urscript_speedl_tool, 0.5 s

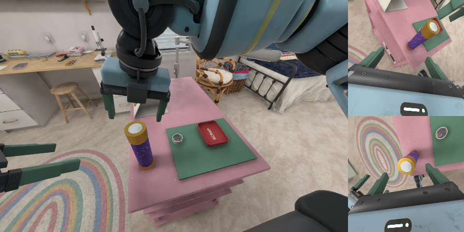R -92 189 215, -26 96 7, 95 25 16, 100. L -248 230 128, 45 69 57, 87 -20 -45, 110. Base. Head -15 42. Camera 435, 0 67 74, 100 0 0

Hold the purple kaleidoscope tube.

speedl(in_tool([0.002, -0.010, -0.004, -0.27, 0.00, 0.73]), a=5) # right
rq_move(24) # right
speedl(in_tool([-0.028, 0.033, 0.136, -0.35, 0.51, 0.46]), a=5) # left
rq_move(0) # left
set_base([0.000, 0.000, 0.000])
set_head([0.00, 0.00])
